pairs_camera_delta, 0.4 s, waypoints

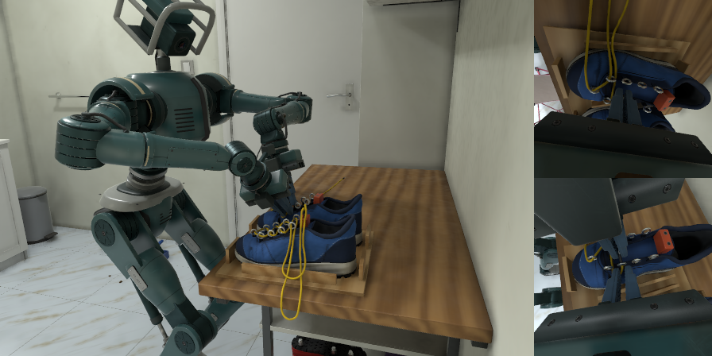R 45 78 999, 51 57 64, 86 -25 -45, 9. L 59 58 1034, 27 96 -3, 85 -26 -46, 4. Base. Camera 435, -3 -96 -27

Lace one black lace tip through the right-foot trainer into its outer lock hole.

R: position x=-2 y=-2 z=-3 rotation rx=+4.8 ry=-1.3 rz=-2.6 grip=+1 | L: position x=+0 y=-17 z=+9 rotation rx=+9.1 ry=-2.6 rz=-5.1 grip=-4
